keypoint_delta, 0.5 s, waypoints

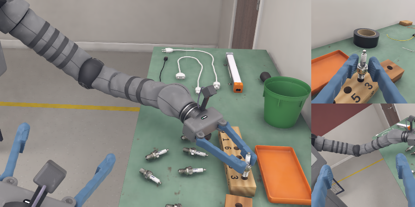R -139 328 405, 9 7 99, 93 35 -10, 124. L 202 500 573, 61 21 -77, -79 7 -61, 19. Camera 577, 0 52 86, 100 0 0

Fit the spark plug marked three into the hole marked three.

L500512501515498512485501489
